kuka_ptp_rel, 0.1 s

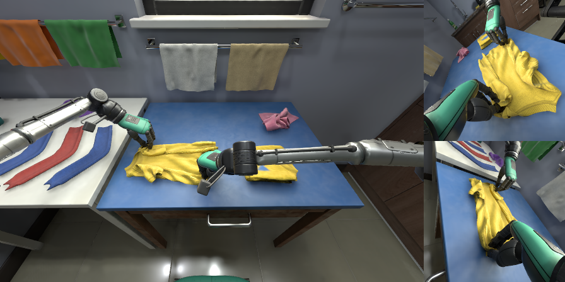R joints 95 39 -105 119 44 -50 55, 452 12 766, 1 1 -100, 74 67 1, 0, tips 15 38 125, 21 52 126, 4 53 126, -13 47 122, -27 49 109. L joints 82 45 -75 59 114 -76 -82, 596 262 773, -1 0 -100, -4 100 0, 0, tips 17 -47 124, 23 -62 126, 2 -49 125, -12 -48 122, -28 -50 109. Torso joints 174. Base. Head 0 33. Camera 182 0 1219, 70 0 -71, 0 -100 0

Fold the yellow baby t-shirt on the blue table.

; hold
